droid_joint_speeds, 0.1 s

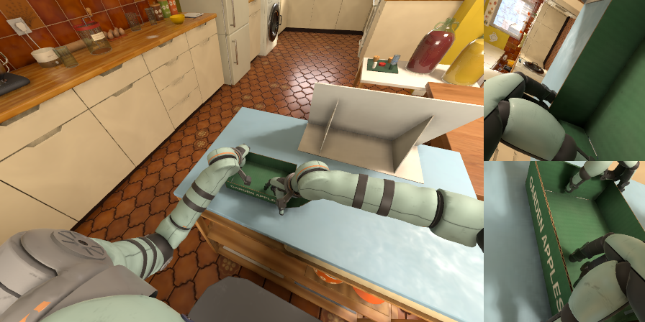R joints 81 25 -84 93 75 -55 63, 425 101 14, -23 5 -97, 66 75 -12, 63, tips 13 -11 103, 13 93 102, 5 37 63. L joints 18 18 -7 115 21 -88 37, 524 259 35, 26 22 -94, -97 5 -25, 57, tips 14 7 103, 13 -89 104, 5 -37 62. Torso joints 224. Base. Camera 139 37 545, 56 33 -76, 44 -90 -6

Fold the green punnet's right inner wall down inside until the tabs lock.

[0.00, 0.00, 0.00, 0.00, 0.00, 0.00, 0.00, 0.41, 0.000, 0.000, 0.000, 0.000, 0.000, 0.000, 0.000, 0.000, 0.000, -0.04, 0.16, 0.09, -0.03, 0.24, 0.14, -0.16, 0.31, 0.015, 0.004, -0.001, 0.000, 0.000, 0.000, 0.000, 0.000, 0.000, 0.000, 0.000, 0.000, 0.00]
